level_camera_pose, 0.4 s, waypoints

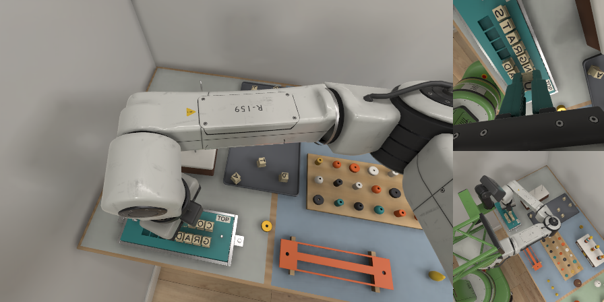R -85 440 70, 0 100 0, 41 0 91, 15. Base. Head 11 64. Camera 1350, 0 90 43, 100 0 0
R479610268500600500541500591015 B500500500 E500500

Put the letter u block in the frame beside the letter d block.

R468619260500600500519500598008 E501500
